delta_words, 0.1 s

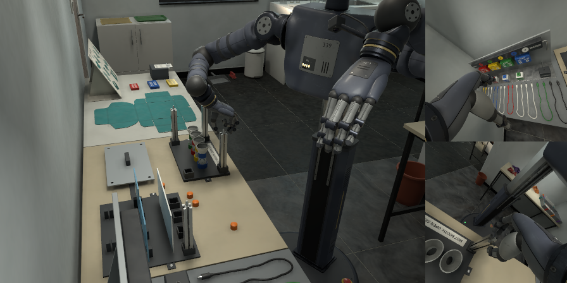R 45 644 1269, 1 100 0, 95 -1 30, 36, tips 15 22 125, 24 72 126, 6 72 125, -10 41 66, -22 40 59. L 237 313 615, 0 100 0, 70 0 71, 96, tips 15 12 123, 21 -106 124, 4 -106 125, -13 -107 122, -28 -104 102. Base. Camera 1638, 0 48 88, 100 -1 0

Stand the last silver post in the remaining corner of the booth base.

R left 2 up 29 near 10 cw 2 open 1t500500500i500500500m500500500r500500500l500500500 L right 0 B500500500
